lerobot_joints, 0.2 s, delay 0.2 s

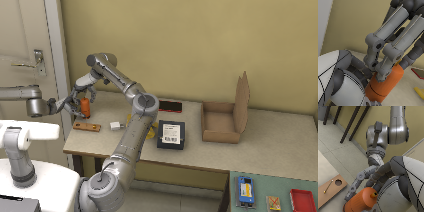R joints 90 33 -67 68 121 -75 -55, 698 10 100, 1 0 -100, -28 96 0, 46, tips 14 20 134, 26 82 136, 7 82 136, -11 43 71. L joints 80 54 -88 92 -131 7 -64, 698 18 34, 3 -87 -49, -100 -3 -1, 34, tips 14 -25 134, 26 -75 135, 7 -75 135, -11 -47 60. Torso joints 552. Base. Camera -602 -423 1241, 76 5 -65, 12 -99 6
{"right_j1.pos": 89.8, "right_j2.pos": 32.9, "right_j3.pos": -66.9, "right_j4.pos": 67.8, "right_j5.pos": 120.9, "right_j6.pos": -75.0, "right_j7.pos": -55.4, "right_grip.pos": 44, "right_thumb_x.pos": 13.6, "right_thumb_y.pos": 20.1, "right_thumb_z.pos": 133.8, "right_index_x.pos": 26.0, "right_index_y.pos": 82.1, "right_index_z.pos": 135.8, "right_middle_x.pos": 6.8, "right_middle_y.pos": 82.2, "right_middle_z.pos": 135.6, "right_ring_x.pos": -10.8, "right_ring_y.pos": 43.1, "right_ring_z.pos": 70.9, "left_j1.pos": 79.7, "left_j2.pos": 54.5, "left_j3.pos": -87.9, "left_j4.pos": 91.7, "left_j5.pos": -131.3, "left_j6.pos": 7.2, "left_j7.pos": -64.1, "left_grip.pos": 32, "left_thumb_x.pos": 14.4, "left_thumb_y.pos": -25.2, "left_thumb_z.pos": 133.8, "left_index_x.pos": 26.4, "left_index_y.pos": -75.0, "left_index_z.pos": 135.3, "left_middle_x.pos": 6.7, "left_middle_y.pos": -75.1, "left_middle_z.pos": 135.0, "left_ring_x.pos": -11.1, "left_ring_y.pos": -46.8, "left_ring_z.pos": 60.4, "t1.pos": 551.9, "forward.pos": 0.0, "left.pos": 0.0, "turn_left.pos": 0.0}

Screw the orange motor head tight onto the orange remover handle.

{"right_j1.pos": 93.8, "right_j2.pos": 19.9, "right_j3.pos": -64.6, "right_j4.pos": 42.1, "right_j5.pos": 124.1, "right_j6.pos": -98.7, "right_j7.pos": -87.2, "right_grip.pos": 44, "right_thumb_x.pos": 14.1, "right_thumb_y.pos": 20.0, "right_thumb_z.pos": 133.9, "right_index_x.pos": 26.0, "right_index_y.pos": 82.6, "right_index_z.pos": 135.7, "right_middle_x.pos": 6.8, "right_middle_y.pos": 82.2, "right_middle_z.pos": 135.6, "right_ring_x.pos": -10.7, "right_ring_y.pos": 43.0, "right_ring_z.pos": 70.9, "left_j1.pos": 79.2, "left_j2.pos": 54.0, "left_j3.pos": -88.0, "left_j4.pos": 91.3, "left_j5.pos": -131.6, "left_j6.pos": 7.5, "left_j7.pos": -64.3, "left_grip.pos": 18, "left_thumb_x.pos": 19.3, "left_thumb_y.pos": -67.3, "left_thumb_z.pos": 116.8, "left_index_x.pos": 23.4, "left_index_y.pos": -52.9, "left_index_z.pos": 128.3, "left_middle_x.pos": 5.7, "left_middle_y.pos": -53.2, "left_middle_z.pos": 126.3, "left_ring_x.pos": -11.1, "left_ring_y.pos": -46.8, "left_ring_z.pos": 60.4, "t1.pos": 550.6, "forward.pos": 0.0, "left.pos": -0.1, "turn_left.pos": 0.0}
